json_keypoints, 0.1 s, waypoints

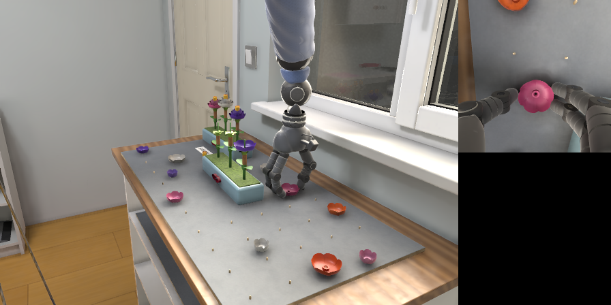R 837 -224 34, 1 1 -100, -100 0 -1, 53, tips 0 -38 177, 15 37 178, -15 37 178. Base. Camera 262 -943 469, 44 83 -35, 88 -47 0
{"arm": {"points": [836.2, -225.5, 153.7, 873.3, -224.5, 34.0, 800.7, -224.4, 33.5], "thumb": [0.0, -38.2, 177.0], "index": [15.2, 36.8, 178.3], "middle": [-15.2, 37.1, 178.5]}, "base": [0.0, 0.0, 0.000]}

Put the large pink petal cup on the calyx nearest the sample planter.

{"arm": {"points": [837.4, -225.7, 154.2, 865.7, -225.2, 34.1, 808.3, -225.1, 34.3], "thumb": [0.0, -31.1, 175.1], "index": [15.2, 32.7, 177.4], "middle": [-15.2, 32.0, 177.6]}}
